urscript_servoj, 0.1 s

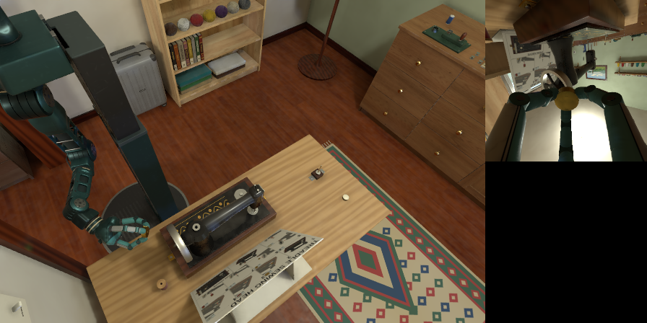R joints -67 -15 118 46 -54 -108, 18 381 160, -77 64 0, -49 -59 64, 29, tips 0 -22 152, 21 12 151, -20 11 151. Torso joints 624. Base. Camera -30 830 1113, -35 -42 -84, -79 61 3
servoj([-1.1751, -0.2678, 2.0651, 0.8099, -0.9403, -1.8847])
rq_move(205)
set_thumb([0.000, -0.022, 0.152])
set_index([0.021, 0.012, 0.151])
set_middle([-0.020, 0.011, 0.151])
set_torso([0.624])
set_base([0.000, 0.000, 0.0000])

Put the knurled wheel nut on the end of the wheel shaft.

servoj([-1.1779, -0.2583, 2.0528, 0.8161, -0.9379, -1.8998])
rq_move(230)
set_thumb([0.001, 0.002, 0.140])
set_index([-0.010, -0.006, 0.131])
set_middle([0.012, -0.003, 0.131])
